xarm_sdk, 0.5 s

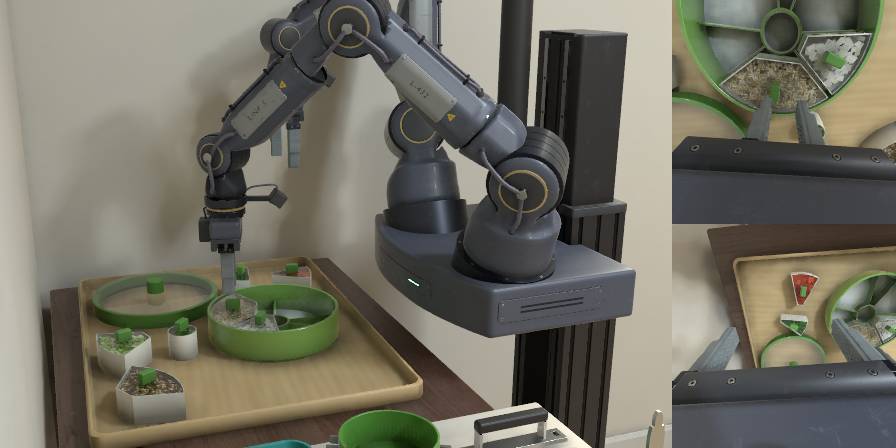R 299 -281 277, 0 0 -100, 0 100 0, 110. L 463 -62 112, 0 0 -100, 26 97 0, 28. Base. Camera 728 1247 595, -32 -91 -28, -94 33 -1
right.set_servo_cartesian([299.1, -280.7, 277.1, -179.9, 0.2, 180.0])
right.set_gripper_position(850)
left.set_servo_cartesian([463.2, -62.1, 111.7, 179.8, 0.2, 164.9])
left.set_gripper_position(213)
base.move(0.0, 0.0, 0.0)

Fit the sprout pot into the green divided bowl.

right.set_servo_cartesian([299.8, -280.3, 277.0, -179.9, 0.2, 180.0])
left.set_servo_cartesian([552.0, 47.9, 118.5, 179.9, -0.1, 188.1])
base.move(-0.1, 0.0, 0.0)
